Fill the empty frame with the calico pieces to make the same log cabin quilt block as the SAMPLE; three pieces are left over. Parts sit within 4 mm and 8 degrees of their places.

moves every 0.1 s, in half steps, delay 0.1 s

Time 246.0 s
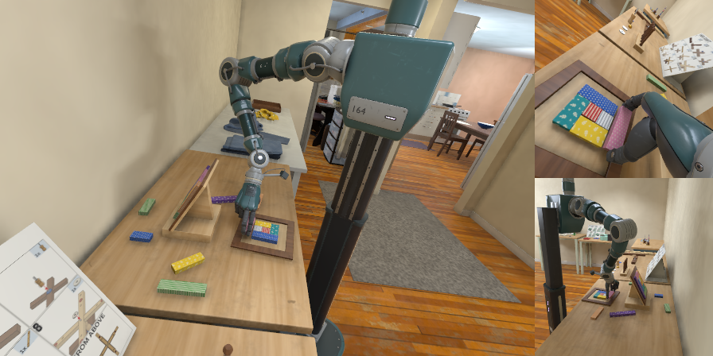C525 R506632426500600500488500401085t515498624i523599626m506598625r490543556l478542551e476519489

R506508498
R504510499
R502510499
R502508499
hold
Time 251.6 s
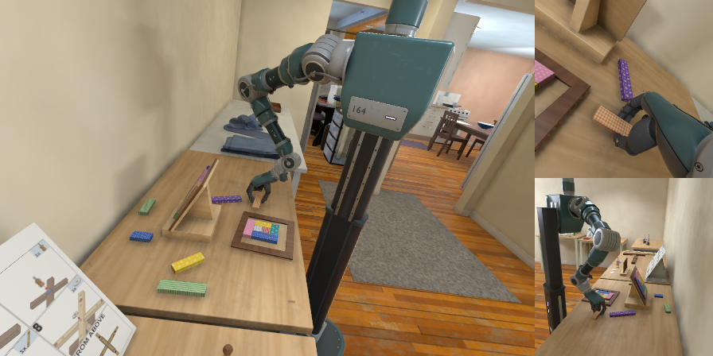C525 R511637475500600500401500512026t515527624i524568625m506568625r490540564l479539558e491529500

R502488499r500500497l501500498
R502476499500498500500t501512497l501500498
R500458497500492500500r500500497l500500498
R502446496502486499500t501513497m499494498r500500497l500500498
R502442496502476499500
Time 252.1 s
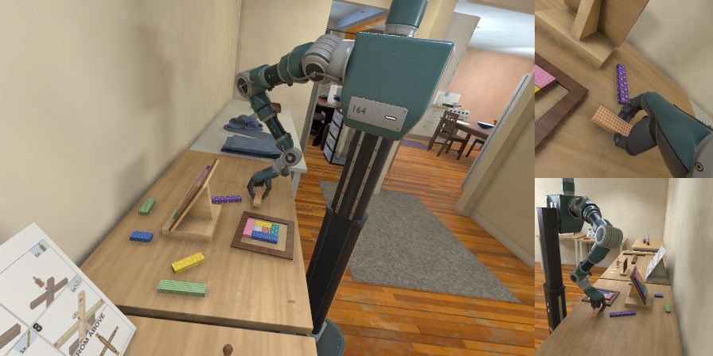C525 R511632475500600499400500509025t515527624i524567625m507567625r490540561l479539555e489525500

R501446494500468500500r500501497l500501498
R501448494500464500500
R502448493500464500500
R504448492500464500500r500501499l500501499
R504450486499464498500
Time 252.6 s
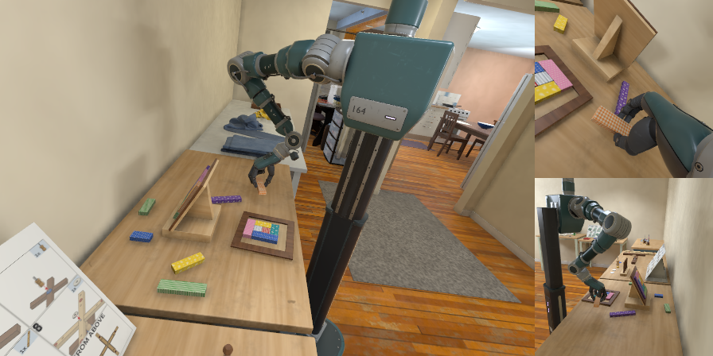C525 R512616474500600501403501478025t515527624i524567625m506567625r490541557l479540552e481513497

R507452479499464498500
R507460471498464501500r499501499l500501499
R511480463498464501500
R513502456500462500500
R512516452500462500500
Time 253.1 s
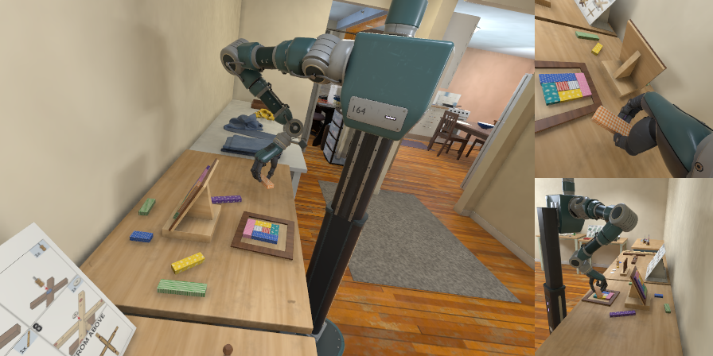C525 R513607467500600500416500446025t515527624i524567625m506567625r490542556l478542551e475505492

R512524452500464500500
R512526454500464500500
R512524454499464498500
R514524453499464498500
R514526453500464500500
